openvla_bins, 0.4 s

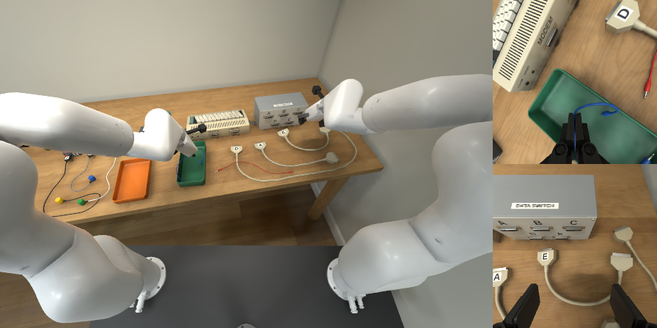R 278 -188 845, -10 9 99, 98 -15 11, 89. L -233 -58 835, 9 26 96, 63 73 -26, 2. Camera 718, 0 -59 -80

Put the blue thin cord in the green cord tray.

128 128 128 128 128 128 255 122 119 157 129 143 157 0
